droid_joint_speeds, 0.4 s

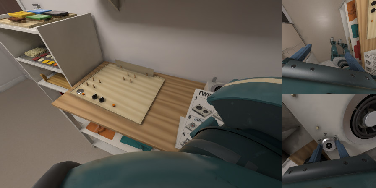R joints 85 129 -114 60 -72 68 -87, -71 -755 100, 0 0 -100, 23 -97 0, 46. L joints -4 133 35 104 140 -101 34, 328 296 493, 0 0 -100, 0 -100 0, 110. Torso joints 495. Base. Head -34 46. Camera 96 -46 564, 58 -39 -72, -56 -83 0

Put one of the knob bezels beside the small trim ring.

[0.03, -0.02, -0.04, -0.02, 0.00, -0.02, -0.01, 0.67, 0.00, 0.00, 0.00, 0.00, 0.00, 0.00, 0.00, 0.00, 0.000, 0.000, 0.000, 0.000, 0.00, 0.00]
